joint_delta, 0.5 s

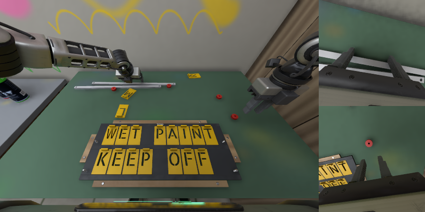R joints 97 79 -92 121 -87 93 42, 351 -333 98, 0 0 -100, 0 -100 0, 32. L joints 99 24 -122 77 -107 45 64, 632 149 19, 54 -1 -84, -2 -100 0, 90. Torso joints 387. Base. Head 0 50. Camera 117 0 396, 65 0 -76, 0 -100 0

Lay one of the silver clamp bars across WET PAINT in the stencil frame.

L509510500524494507511500 B500500500
